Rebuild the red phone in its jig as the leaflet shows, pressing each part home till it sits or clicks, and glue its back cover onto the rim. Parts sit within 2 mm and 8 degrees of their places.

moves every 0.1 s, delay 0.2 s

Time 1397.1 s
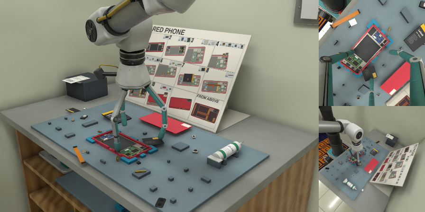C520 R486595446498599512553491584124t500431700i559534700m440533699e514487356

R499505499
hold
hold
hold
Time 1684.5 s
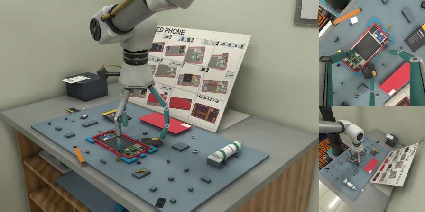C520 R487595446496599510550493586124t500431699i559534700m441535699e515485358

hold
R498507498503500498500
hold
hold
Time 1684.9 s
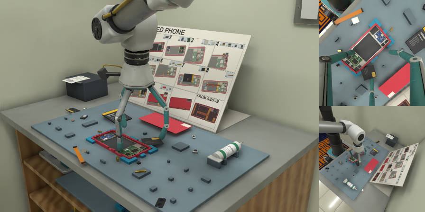C520 R487595447495599509548495588124t500432699i559534700m441535699e515485360

hold
hold
Rt500500501
hold
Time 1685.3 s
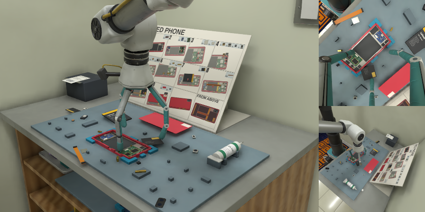C520 R487595447495599509548494588124t500432699i559534700m441535699e515485359

R498507499
hold
hold
hold
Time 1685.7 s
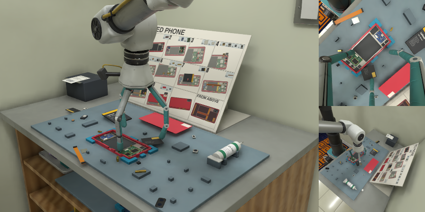C520 R487595447495599509548495588123t500432699i559534700m441535699e515485359

hold
hold
Rt500500502
hold
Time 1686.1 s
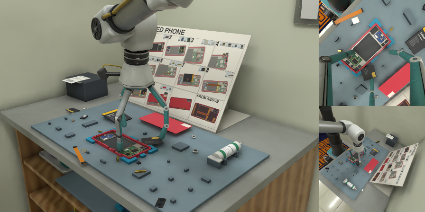C520 R487595447495599509548495588124t500432699i559534700m441535699e515485359

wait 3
Rt500501500
Rt500500499
hold
Rt500500501
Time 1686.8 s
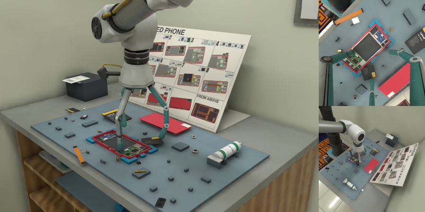C520 R487595447495599509548495588124t500432700i559534700m441535699e515485360

Rt500500501
hold
Rt500500501
hold
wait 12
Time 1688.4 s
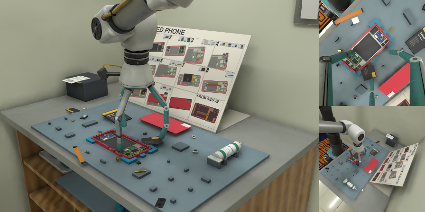C520 R487595447495599509548495588124t500432700i559534700m441535699e515485359

R499504498503502498500
R500499497503504498500
R500497497503505497500
hold
R499498498
R499499499
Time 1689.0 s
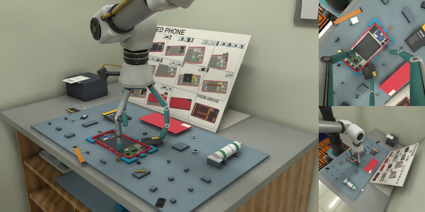C520 R487595446497599510551493586124t500432700i559534700m441535699e515485358

R499502500t500500499
R498507500500500501500
R498509501500499501500
R497509501500497501500
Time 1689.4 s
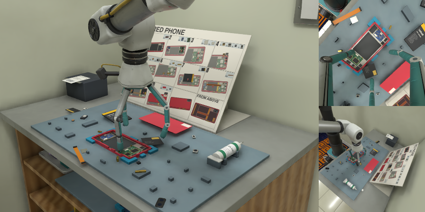C520 R487594446498599512551491585124t500432700i559534700m441535699e515485357

R496509501500496500500
Rt500500501
R497507500501498499500
hold
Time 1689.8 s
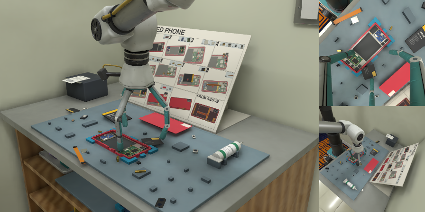C520 R487595446495599510549494587124t500431699i559534700m441535699e515486358

Rt500500501
hold
hold
hold
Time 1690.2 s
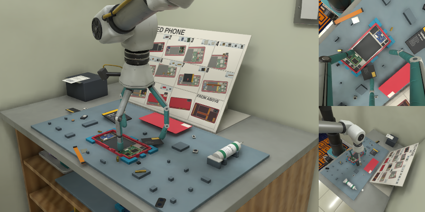C520 R487595447495599509548495588124t500432699i559534700m441535699e514485359

hold
hold
Rt500500502
hold
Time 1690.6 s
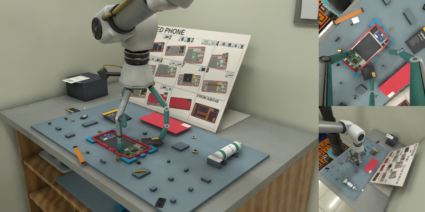C520 R487595447495599509548495588124t500432699i559534700m441535699e514485359

Rt500500501
hold
hold
hold
